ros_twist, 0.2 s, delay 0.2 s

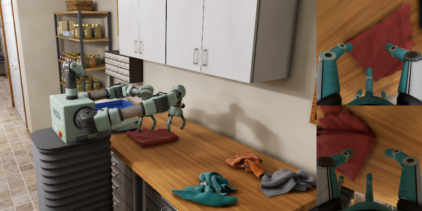R 614 -154 112, 1 17 -99, -16 -97 -17, 85, tips 0 -51 146, 44 25 146, -44 25 147. L 455 -58 108, 1 15 -99, 5 99 15, 86, tips 0 51 147, 44 -25 147, -44 -25 147. Base. Camera -453 -1593 765, 53 80 -28, 84 -55 1

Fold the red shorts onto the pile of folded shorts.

right_twist: {linear: {x: 0.019, y: 0.033, z: -0.104}, angular: {x: 0.01, y: -0.04, z: 0.08}}
right_gripper: {position: 0.086}
right_thumb: {thumb_x: 0.000, thumb_y: 0.000, thumb_z: 0.000}
right_index: {index_x: 0.000, index_y: 0.000, index_z: 0.000}
right_middle: {middle_x: 0.000, middle_y: 0.000, middle_z: 0.000}
left_twist: {linear: {x: -0.016, y: -0.099, z: -0.096}, angular: {x: 0.04, y: 0.00, z: -0.04}}
left_gripper: {position: 0.086}
left_thumb: {thumb_x: 0.000, thumb_y: 0.000, thumb_z: 0.000}
left_index: {index_x: 0.000, index_y: 0.000, index_z: 0.000}
left_middle: {middle_x: 0.000, middle_y: 0.000, middle_z: 0.000}
cmd_vel: {linear: {x: 0.000, y: 0.000}, angular: {z: 0.00}}
